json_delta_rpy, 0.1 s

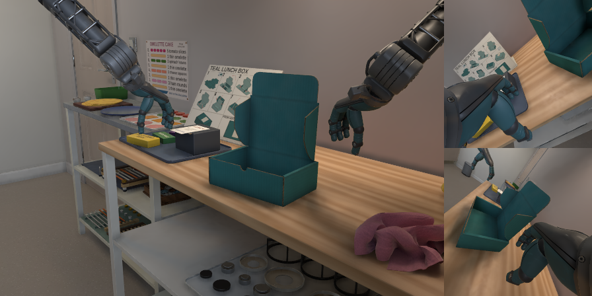R -187 -241 1013, 19 -1 -98, 91 39 17, 60, tips 15 9 125, 21 84 125, 4 84 125, -12 84 122. L 23 253 994, 7 7 -100, -74 67 0, 80, tips 15 0 124, 21 -94 125, 4 -94 125, -13 -94 122. Base. Camera -1119 -41 1250, 96 9 -27, 9 -100 0

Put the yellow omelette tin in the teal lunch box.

{"right": {"grip": 0.63}, "left": {"position": {"x": 26.0, "y": 10.6, "z": -0.5}, "rotation": {"roll": -0.2, "pitch": 0.2, "yaw": 0.4}, "grip": 0.74, "thumb": {"thumb_x": 0.0, "thumb_y": -1.1, "thumb_z": 0.0}, "index": {"index_x": 0.0, "index_y": 1.5, "index_z": 0.0}, "middle": {"middle_x": 0.0, "middle_y": 1.7, "middle_z": -0.3}}}
